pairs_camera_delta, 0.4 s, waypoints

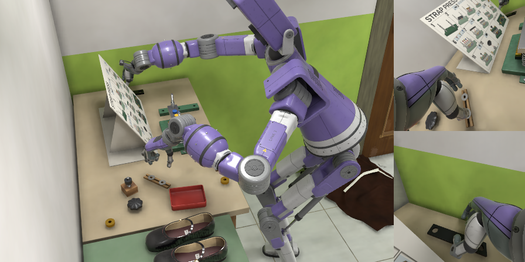R -338 -215 2163, -37 78 50, -21 -60 77, 28, tips 16 17 107, 16 76 108, 6 44 74, -10 40 66. L -131 111 1665, 4 80 60, 93 19 -31, 53, tips 15 -13 124, 24 -80 125, 6 -81 125, -10 -41 66. Base. Camera 1155, -3 -80 -59

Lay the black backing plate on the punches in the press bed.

R: position x=+3 y=+51 z=+38 rotation rx=+0.0 ry=+0.0 rz=+0.1 thumb thumb_x=-1 thumb_y=+0 thumb_z=+0 index index_x=+0 index_y=+0 index_z=+0 middle middle_x=+0 middle_y=+0 middle_z=+0 ring ring_x=+0 ring_y=+0 ring_z=-1 | L: position x=+0 y=+0 z=+0 grip=+1 thumb thumb_x=+0 thumb_y=+0 thumb_z=+0 index index_x=+0 index_y=+0 index_z=+0 ring ring_x=+0 ring_y=+0 ring_z=+0 | base forward=+0 left=+0 turn_left=+0.0
